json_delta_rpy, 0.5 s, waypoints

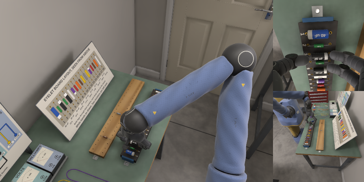R 499 -402 888, 2 -20 -98, 100 -7 3, 42, tips 0 -32 159, 15 34 161, -15 30 159. Base. Camera 232 147 1945, 28 -60 -75, -91 -42 0

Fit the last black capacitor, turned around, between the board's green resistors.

{"arm": {"position": {"x": 0.0, "y": -0.1, "z": -5.2}, "rotation": {"roll": 0.1, "pitch": 0.0, "yaw": 0.0}, "grip": 0.18, "thumb": {"thumb_x": 0.0, "thumb_y": 2.7, "thumb_z": -1.0}, "index": {"index_x": 0.0, "index_y": -4.8, "index_z": -1.6}, "middle": {"middle_x": 0.0, "middle_y": 0.4, "middle_z": 0.3}}}
